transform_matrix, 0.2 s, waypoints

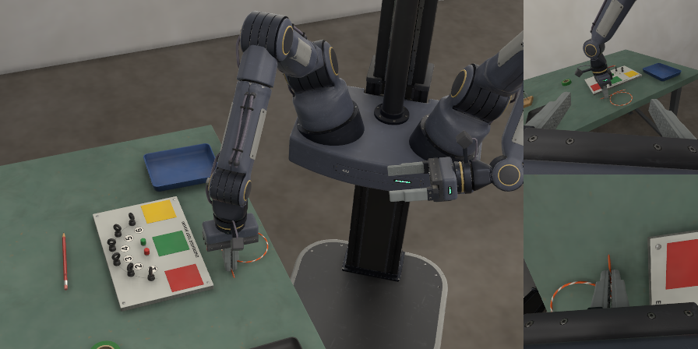R 531 -266 862, 0 0 -100, 51 -86 0, 2. L 418 52 1074, 19 -97 -18, -96 -14 -25, 110. Camera 1802 108 2233, -74 -18 -64, -25 97 2
right matrix: 0.860 0.510 -0.001 0.531 0.510 -0.860 0.000 -0.266 -0.001 0.000 -1.000 0.862; gripper: 0.002
left matrix: -0.221 -0.957 0.189 0.418 -0.222 -0.139 -0.965 0.052 0.950 -0.255 -0.182 1.074; gripper: 0.110

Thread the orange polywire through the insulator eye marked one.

right matrix: 0.860 0.510 -0.002 0.531 0.510 -0.860 -0.001 -0.267 -0.002 0.000 -1.000 0.858; gripper: 0.000
left matrix: -0.221 -0.957 0.189 0.419 -0.222 -0.139 -0.965 0.052 0.950 -0.255 -0.182 1.074
